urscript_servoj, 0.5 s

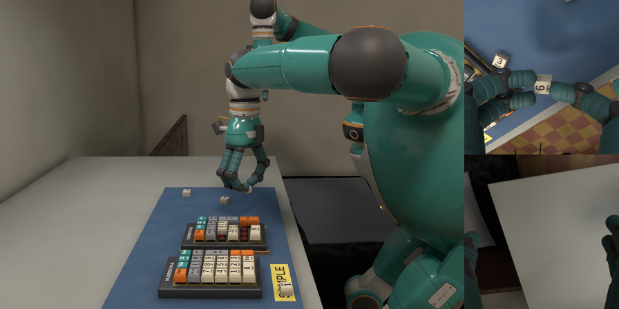R joints 125 69 -67 119 116 -98 -8, 392 -133 220, 0 0 -100, 0 100 0, 126, tips 0 -75 146, 12 74 147, -12 74 147. L joints 91 90 -62 127 -83 86 -67, 404 277 73, -1 1 -100, -60 -80 0, 11, tips 0 16 129, 12 -13 131, -12 -13 130. Torso joints 402. Camera 337 1071 349, 11 -96 -25, -99 -12 -1
servoj([2.1765, 1.2034, -1.1713, 2.0796, 2.0237, -1.7076, -0.1478]) # right
rq_move(0) # right
set_thumb([0.000, -0.075, 0.146]) # right
set_index([0.012, 0.074, 0.147]) # right
set_middle([-0.012, 0.074, 0.147]) # right
servoj([1.5939, 1.5690, -1.0802, 2.2199, -1.4462, 1.5077, -1.1705]) # left
rq_move(232) # left
set_thumb([0.000, 0.016, 0.129]) # left
set_index([0.012, -0.013, 0.131]) # left
set_middle([-0.012, -0.013, 0.130]) # left
set_torso([0.402])

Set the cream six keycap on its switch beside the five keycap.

servoj([2.1766, 1.2035, -1.1714, 2.0787, 2.0232, -1.7084, -0.1486]) # right
servoj([1.4452, 1.7599, -1.0590, 2.0809, -1.4237, 1.4117, -2.2886]) # left
rq_move(255) # left
set_thumb([0.000, 0.012, 0.127]) # left
set_index([0.012, -0.009, 0.129]) # left
set_middle([-0.012, -0.011, 0.129]) # left
